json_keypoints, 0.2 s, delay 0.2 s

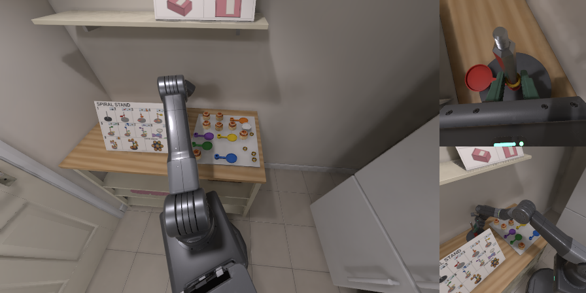R 868 -97 946, 47 47 -74, 71 -71 0, 27. Base. Head -24 50. Camera -96 -32 1578, 58 -26 -77, -41 -91 0
{"arm": {"points": [811.8, -154.1, 1035.5, 851.9, -80.9, 946.3, 885.0, -114.0, 946.3]}, "base": [0.0, 0.0, 0.000], "head": [-0.420, 0.873]}

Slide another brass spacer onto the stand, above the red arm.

{"arm": {"points": [812.1, -154.4, 1003.1, 846.6, -75.6, 913.7, 891.1, -120.1, 913.8]}, "base": [0.0, 0.1, 0.000], "head": [-0.422, 0.871]}
